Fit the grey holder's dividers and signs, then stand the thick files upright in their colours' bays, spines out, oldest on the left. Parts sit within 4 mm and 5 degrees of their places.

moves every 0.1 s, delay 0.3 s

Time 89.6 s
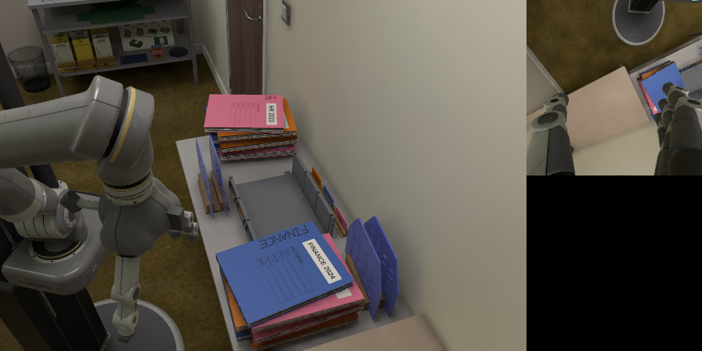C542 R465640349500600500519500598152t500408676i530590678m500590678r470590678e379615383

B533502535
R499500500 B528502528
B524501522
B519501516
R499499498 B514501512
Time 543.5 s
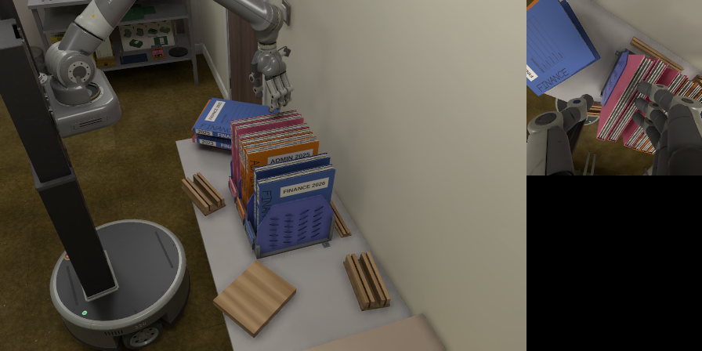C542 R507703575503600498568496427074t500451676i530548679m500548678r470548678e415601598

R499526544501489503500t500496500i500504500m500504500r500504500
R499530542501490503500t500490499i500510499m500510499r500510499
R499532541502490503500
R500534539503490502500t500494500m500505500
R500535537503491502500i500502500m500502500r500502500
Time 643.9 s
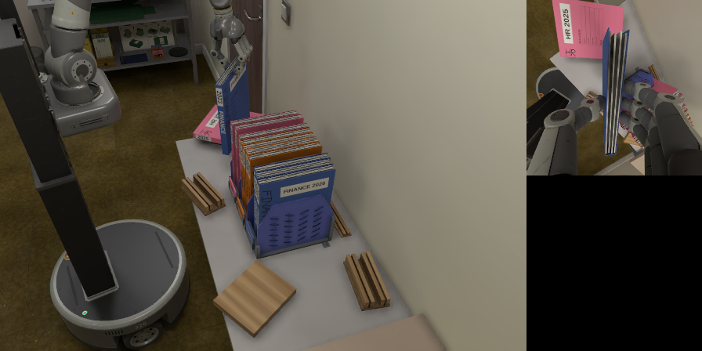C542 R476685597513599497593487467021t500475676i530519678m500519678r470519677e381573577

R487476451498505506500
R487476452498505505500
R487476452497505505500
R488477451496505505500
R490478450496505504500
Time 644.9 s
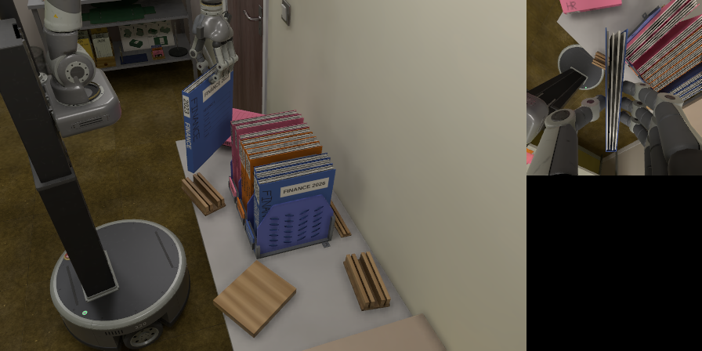C542 R464662543494600493587501450020t500475676i530518677m500519677r470519677e373568560

R507479450496507498500
R509479450497507497500
R509479451497507497500
R509480453497507496500
R508481458498506496500
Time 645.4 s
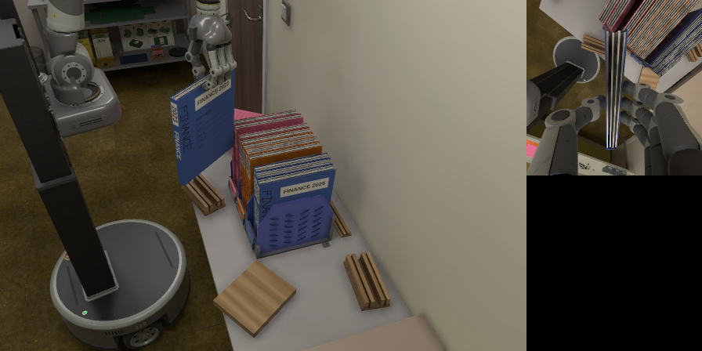C542 R465652515494599489580498439020t500475676i530518677m500519678r470520678e378569558

R506483464498505496500
R505486472498504496500
R504488481499503497500
R502491489
R501494495
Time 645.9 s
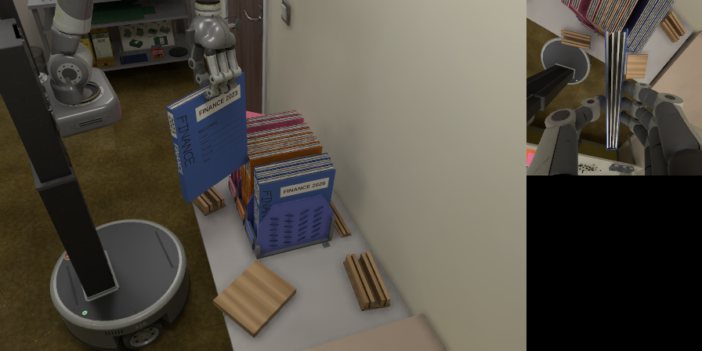C542 R470644490499599486571491430020t500475676i530519677m500519678r470520678e389573556

R499495499t500516494i500495499m500492498r500493498
hold
hold
hold
hold
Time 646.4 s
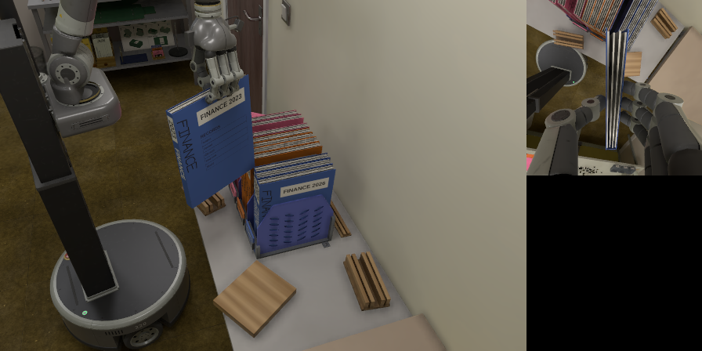C542 R472641483502599486569489429020t500476676i530519678m500519678r470520678e393574554

hold
hold
R498496501
hold
hold
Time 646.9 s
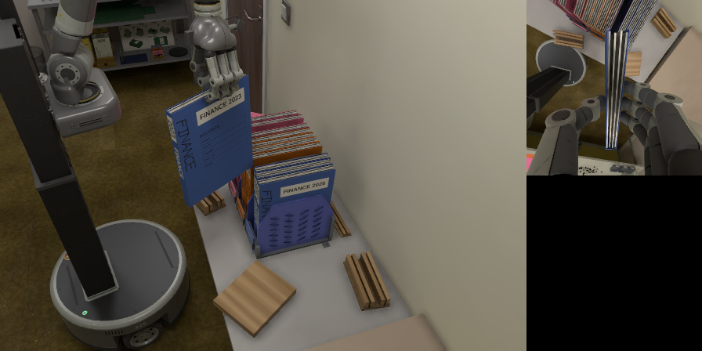C542 R472641483502599486569488429020t500476676i530519678m500519679r470520678e392574554

R499495501
Rm500491496
Rt500518493i500493498m500489496r500491497
R499497501t500521491i500491497m500488495r500489496
Rm500487495
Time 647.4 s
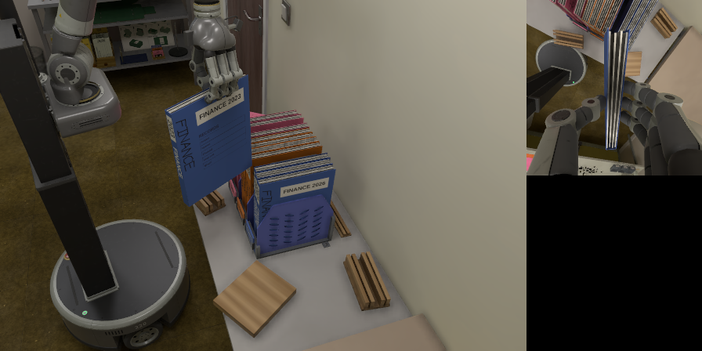C542 R472641484502599486569488429020t500476676i530519678m500520679r470520678e392574554

R499497501t500522490i500490497r500488496
hold
hold
hold
hold
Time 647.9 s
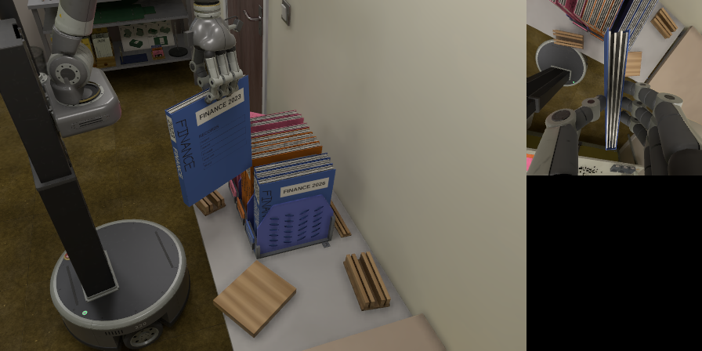C542 R472642484502599486569489429020t500476676i530519678m500519678r470520678e392574554

hold
hold
hold
hold
hold
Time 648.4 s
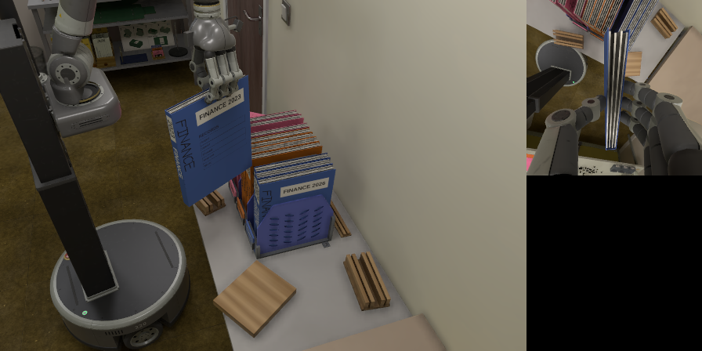C542 R472642484502599486569488429019t500476676i530519678m500519678r470519678e392574554

hold
R504496503496501503500
R508497505494501505500
R512497507495500505500e517508509
R513497506497500503500e516509507
R512496504
R510496503499502500500
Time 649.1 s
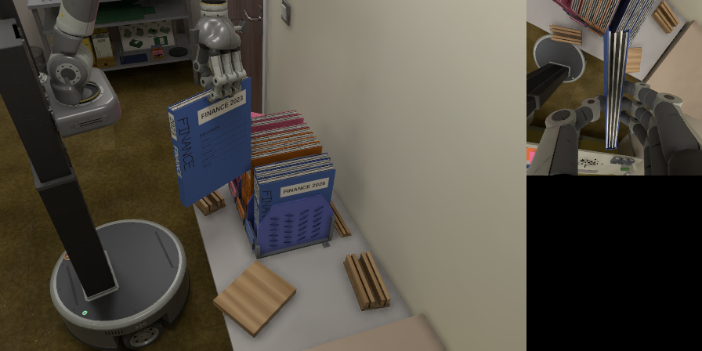C542 R474642485497598480569488429019t500476676i530519678m500519678r470519678e395575556

R505496504499506500500
R500496506499511501500
R497495509500515500500
R495495512500517500500
R494496514499518501500
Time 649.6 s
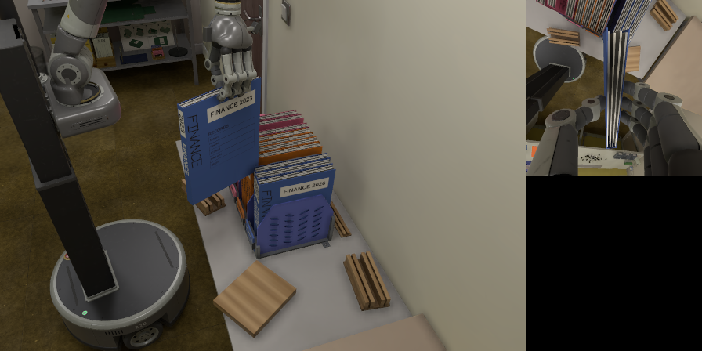C542 R479642487494598479564488424019t500476676i530518678m500519678r470520679e402579558

R495496514499518501500
R500497513500514501500
R504496511500509501500
R510496510
R513496509499501500500
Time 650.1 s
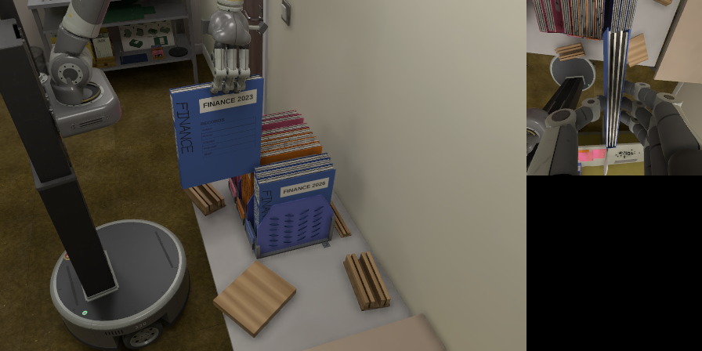C542 R477642493488598482536487408019t500476676i530519678m500519678r470520678e403580561

R508497506
R502496502
hold
R499495500500500501500
hold
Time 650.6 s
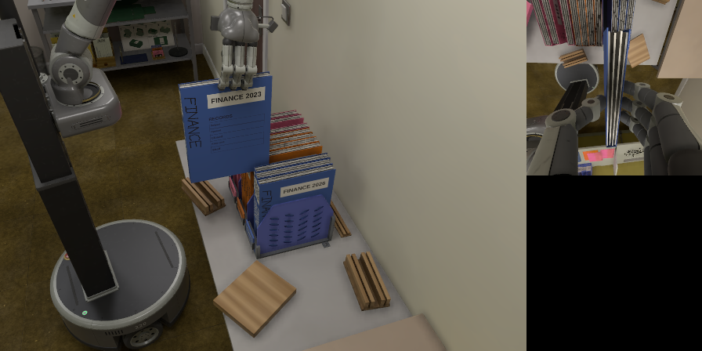C542 R482642498487598482531487406019t500476676i530518678m500519678r470520679e407583562

hold
R506503503501500498500
R514510505502500495500
R522518506502500493500
R526521507502500491500
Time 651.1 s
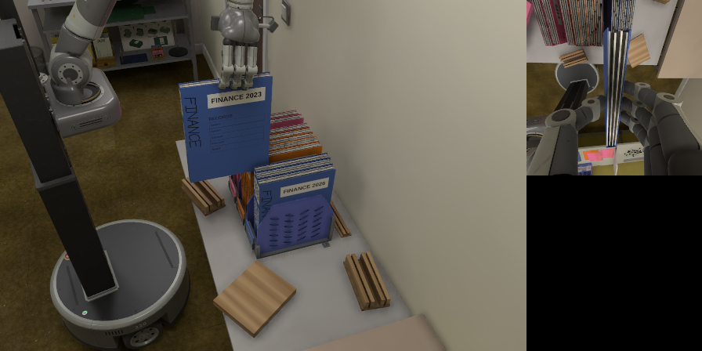C542 R483642498487598483531487406019t500476676i530519678m500519678r470520679e408583562

R522517506502500492500
R514509504502500494500
R507502502
R502497501500500498500
hold
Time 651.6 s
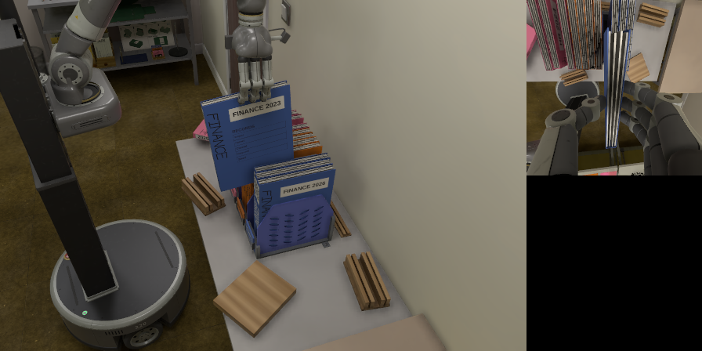C542 R495654501500599487529488405019t500476676i530519678m500519678r470520678e411585562

hold
hold
hold
R501501501501500498500
R503506502501500496500
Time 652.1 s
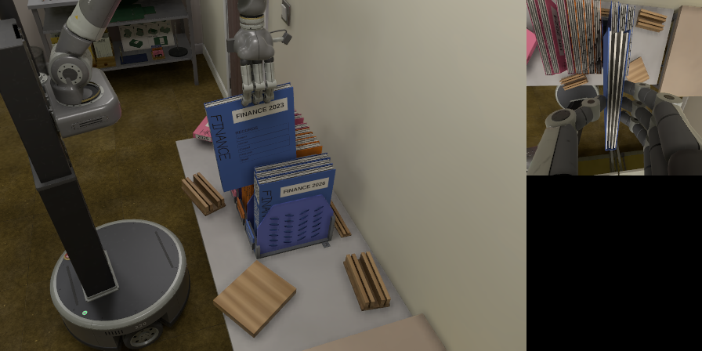C542 R497655501502599488529487405019t500476676i530519678m500519678r470519678e411585562

R506513503
R511519504500500498500
R516529505
R519536506
R520539508
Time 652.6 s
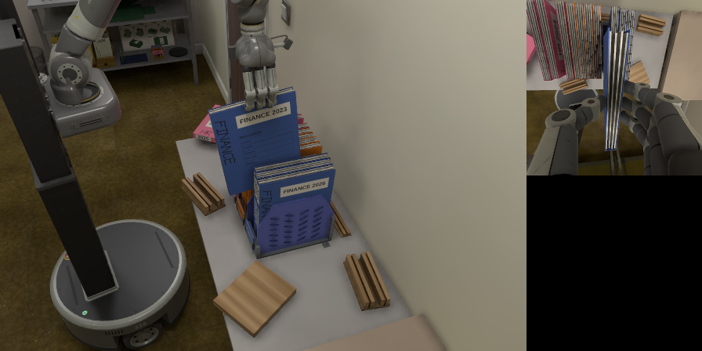C542 R499661502506599489528487405019t500476676i530519679m500519678r470519678e411585563

R520538508
R518536508e520520505
R516532506
R511525504m500486494
R507518503
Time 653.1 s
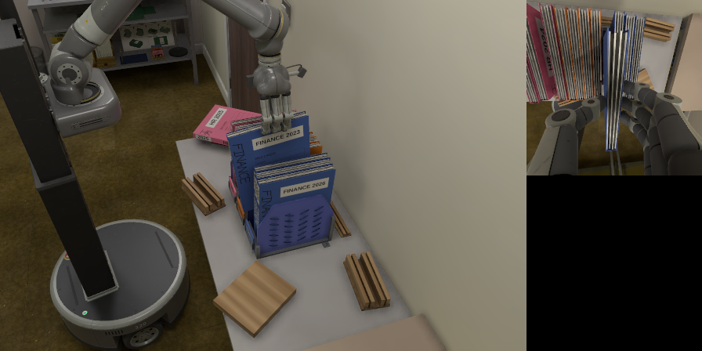C542 R510684505506599489528488405019t500476676i530519679m500519678r470519678e422595564

R504515502
R502515502501499498500
R498516500
R494517498501500498500
R493516499
